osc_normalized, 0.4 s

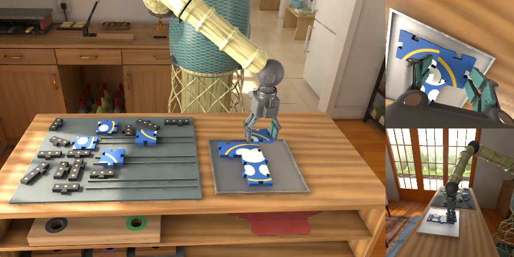R 674 177 75, 0 0 -100, -20 98 0, 82. Base. Camera 1680 -42 725, -85 -2 -53, -3 100 2

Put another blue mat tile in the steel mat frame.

[0.029, 0.211, -0.151, -0.002, 0.004, -0.171, -0.40, 0.000, 0.000, 0.000]
